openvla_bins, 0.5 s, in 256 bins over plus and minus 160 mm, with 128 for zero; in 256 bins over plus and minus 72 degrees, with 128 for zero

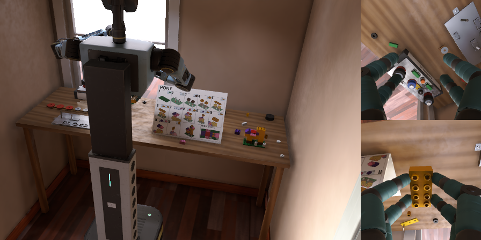R -266 -132 1961, -5 86 50, -96 -18 22, 24, tips 18 -20 130, 19 21 131, -19 21 131, -19 -20 130. L -412 -330 2066, -4 86 51, -77 29 -56, 62, tips 18 39 131, 19 -39 131, -19 -38 131, -19 38 131. Base. Camera 1904, 5 -86 -50

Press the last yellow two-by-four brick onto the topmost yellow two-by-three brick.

128 128 128 128 128 128 21 128 128 128 128 128 128 128 128 128 128 128 128 128 128 128 128 128 128 140 128 128 128 128 128 128 128 128 128 128 128 128 119 87 128
